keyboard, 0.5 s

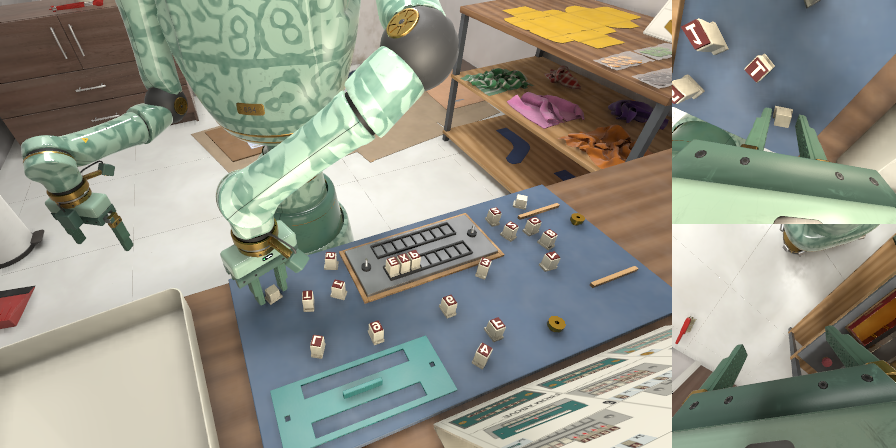R -535 583 594, 0 100 0, 98 0 -22, 110. L -143 548 420, 0 100 0, -78 0 -63, 35. Base. Camera 585, -4 69 73, 100 5 0

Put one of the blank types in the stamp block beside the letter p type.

L> r10 x24
